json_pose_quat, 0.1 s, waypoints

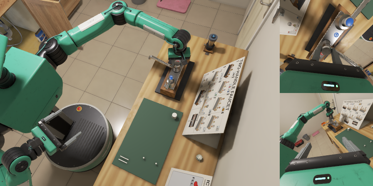R 389 -54 1180, 27 90 -35, 91 -36 -23, 110. L 660 515 952, 0 0 -100, -92 -40 0, 36. Base. Camera 798 -145 1937, -24 38 -90, 91 40 -7
{"right": {"position": [0.389, -0.054, 1.180], "rotation": [0.394, -0.714, -0.407, -0.413], "gripper": 0.110}, "left": {"position": [0.660, 0.515, 0.952], "rotation": [0.001, -0.836, 0.549, -0.002], "gripper": 0.036}, "base": [0.000, 0.000, 0.000]}

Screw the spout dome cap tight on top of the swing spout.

{"left": {"position": [0.659, 0.515, 0.953], "rotation": [0.002, -0.527, 0.850, -0.006], "gripper": 0.026}, "base": [-0.001, -0.001, 0.000]}
